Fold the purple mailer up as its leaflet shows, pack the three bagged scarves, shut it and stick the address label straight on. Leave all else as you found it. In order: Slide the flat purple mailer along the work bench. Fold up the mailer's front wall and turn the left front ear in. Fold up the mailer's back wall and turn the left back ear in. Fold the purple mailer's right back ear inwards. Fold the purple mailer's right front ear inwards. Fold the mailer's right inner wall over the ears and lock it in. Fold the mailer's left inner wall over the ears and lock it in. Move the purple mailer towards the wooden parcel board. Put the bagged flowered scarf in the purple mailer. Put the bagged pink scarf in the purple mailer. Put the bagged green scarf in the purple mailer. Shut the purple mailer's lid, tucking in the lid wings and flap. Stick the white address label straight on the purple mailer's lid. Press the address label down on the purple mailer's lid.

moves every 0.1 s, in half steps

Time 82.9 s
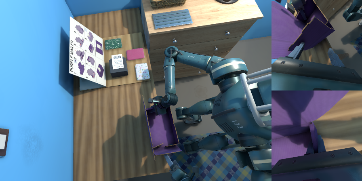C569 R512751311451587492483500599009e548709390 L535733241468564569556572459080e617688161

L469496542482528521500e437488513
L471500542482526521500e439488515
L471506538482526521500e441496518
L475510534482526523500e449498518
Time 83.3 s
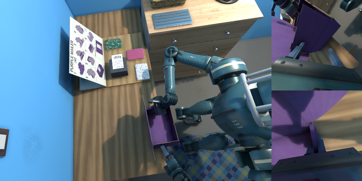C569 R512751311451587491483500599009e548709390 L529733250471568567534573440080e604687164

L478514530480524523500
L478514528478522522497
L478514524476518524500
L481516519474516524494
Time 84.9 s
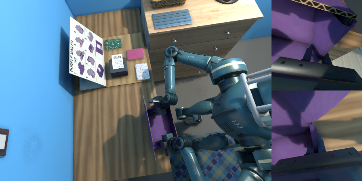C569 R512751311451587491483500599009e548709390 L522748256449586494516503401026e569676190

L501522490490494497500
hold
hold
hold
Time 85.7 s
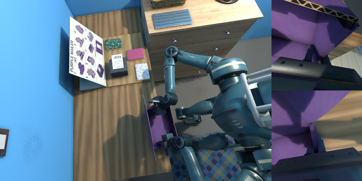C569 R512751311451587491483500599009e548709390 L522748256449586493517502401022e568676191

hold
L500514494
L500508494
L502502494
L502498496
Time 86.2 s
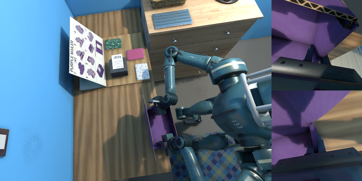C569 R512751311451587491483500598009e548709390 L522748256449586493517503402021e568676191

L500498496
hold
hold
hold
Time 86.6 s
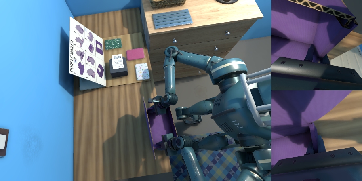C569 R512751311451587491483500599009e548709390 L522747255449586493517502402020e569675191

hold
L503504492496500498510
L503504488496502498509
L501500486
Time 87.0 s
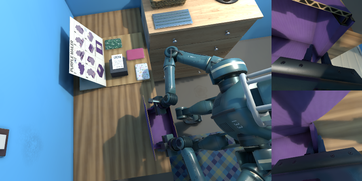C569 R512751310451587491482500598009e548709390 L522748255449586493517502401026e569675190

L501496488
R500502504 L501494488
L501496488
L500496496
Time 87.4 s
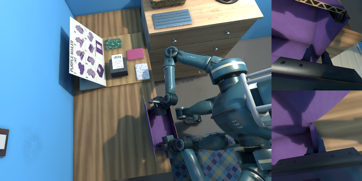C569 R512751310451587490482502598009e548709390 L523747253450586493516501401029e570675189

L498498502496500500471
L498498504
L498498504
hold
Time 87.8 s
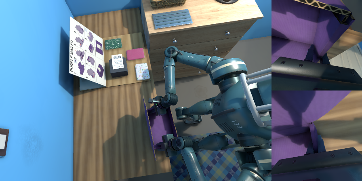C569 R512751310451587490483501598009e548709390 L522747255450586493516501401018e569674190

hold
hold
L500498502500500500500
hold
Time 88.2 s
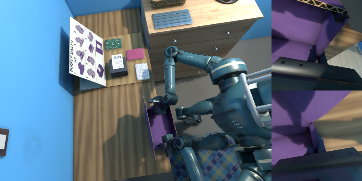C569 R512751311451587491483500598009e548709390 L522747254450586491516499401009e569674190

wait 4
L498498502
hold
hold
hold
L500510500502500500507
L500520500
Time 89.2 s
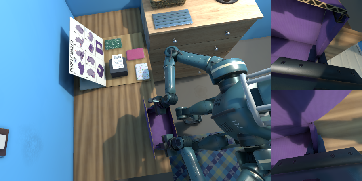C569 R512751311451587491483500599009e548709390 L522747254450586491516499401009e569675190

L500528500
L500536500500500500507
L502544500500500498507
L502548500
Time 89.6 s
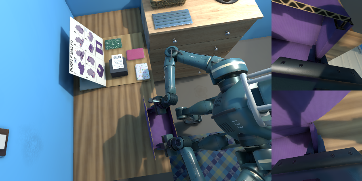C569 R512751311451587492483500599009e548709390 L522749254449586492516499401010e568677191

L500540500
L500536500
L500540498
L500544498
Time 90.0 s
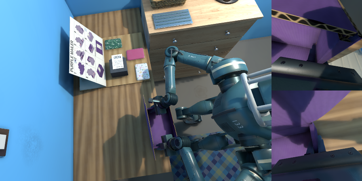C569 R512751311451587492483500599009e548709390 L522753254451587492516500401010e568678191

hold
hold
hold
hold
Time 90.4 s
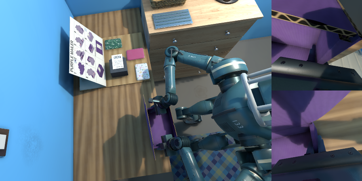C569 R512751311451587492483500599009e548709390 L522753254452587492516500401010e568678191

L498528498500498504510
L496518498500498504506
L494504498
L492494497500500506485
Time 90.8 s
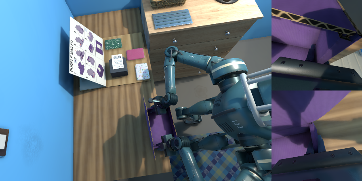C569 R512751311451587492483500599009e548709390 L522753255452587492516500401015e568678191

L492494497
hold
hold
hold
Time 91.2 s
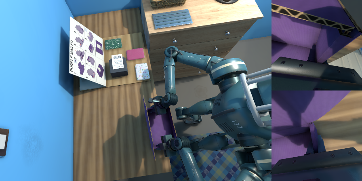C569 R512751311450586492483500599009e548709390 L522752254451587492516500401009e568678190

hold
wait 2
R502498498 L498496500e498492506
R502488498e502488500 L498486500e498478504
R502470498e500472500 L498470500500498502500e498466504
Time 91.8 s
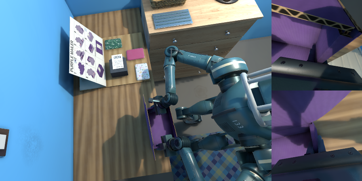C569 R512749311450586492483500599009e548708390 L521750254451587492516500401009e568676191

R502456498e500458500 L500456500e500460500
R502446498e498450500 L500446500e502452500
R502448498e498452500 L498446500e500452500
R502454500e500456500 L498452500e500456500
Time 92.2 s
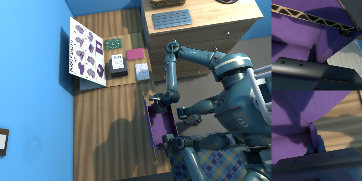C569 R512738311450586491483500599009e547698390 L522739254451587492516500401009e568666191

R502458498e500456500 L498458500e500458500
R502458498e500456500 L498458500e500460500
R502458498e500456500 L498458500e500460500
R502460498e500458500 L498458500e498460502
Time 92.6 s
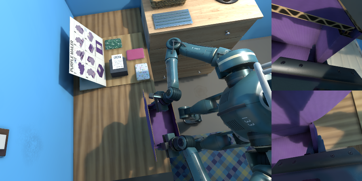C569 R512729311450586492483500599009e547689390 L522730254451587492516500401009e568657191

R502466498e502460500 L498466500e498462502
R502480500e502472502 L498480500e496474504
hold
hold
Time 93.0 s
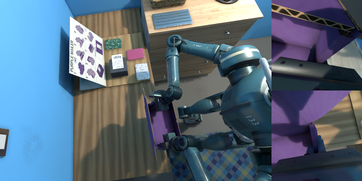C569 R512725311450586491483500599009e548683390 L522726254451587492516500401009e568651191

L498498500
hold
R502498498
B502499500
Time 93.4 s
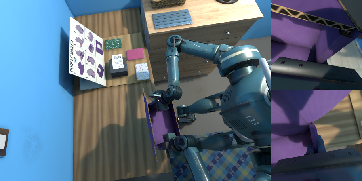C569 R512725311450586491483500599009e548684390 L522726254451587492516500401009e568651191

B508494500
B517486500
L496500502 B527478500
B535472500
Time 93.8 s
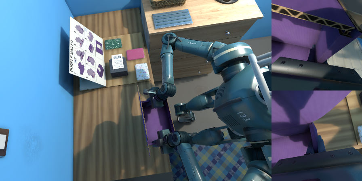C569 R505725315450586492483500599009e540684394 L515726258451587492516500401009e561651195

B539469501
B541468501
B541468500
B538470500
